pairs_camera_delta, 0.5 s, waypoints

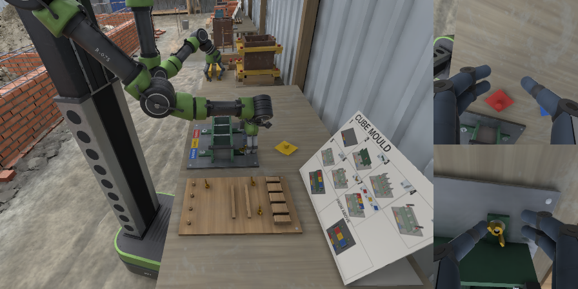R 129 15 969, -5 81 59, 20 58 -79, 41, tips 0 -30 146, 12 28 146, -12 28 146. L -12 -388 1323, 6 80 60, 97 -19 17, 39, tips 0 29 145, 12 -27 147, -12 -28 147. Base. Camera 1500, -6 -80 -60

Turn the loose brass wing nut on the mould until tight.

R: position x=+8 y=+12 z=-16 rotation rx=-0.1 ry=+0.4 rz=-0.1 grip=-1 thumb thumb_x=+0 thumb_y=+2 thumb_z=-1 index index_x=+0 index_y=+0 index_z=+0 middle middle_x=+0 middle_y=-1 middle_z=+0 | L: position x=+0 y=+1 z=-1 rotation rx=-0.2 ry=+0.2 rz=-0.1 thumb thumb_x=+0 thumb_y=+1 thumb_z=+0 index index_x=+0 index_y=+0 index_z=+0 middle middle_x=+0 middle_y=+0 middle_z=+0 | base forward=+0 left=+0 turn_left=+0.0
